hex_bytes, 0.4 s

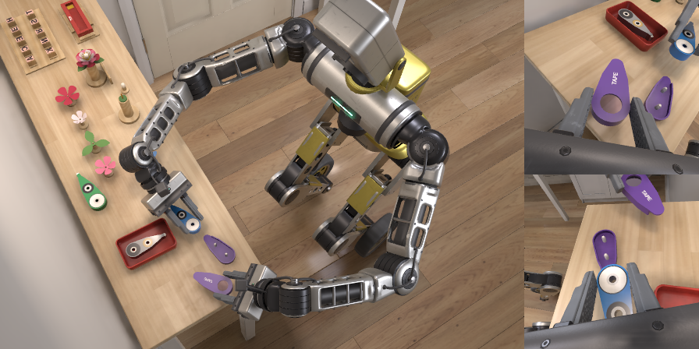R -160 1201 477, 57 64 -51, -67 0 -75, 37. L -75 1201 321, -73 62 30, 38 0 93, 44. Base. Camera 1272, 1 89 45, 100 -1 0

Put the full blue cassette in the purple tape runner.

9477B8A18801803824B86800800800800800800B0A800800800
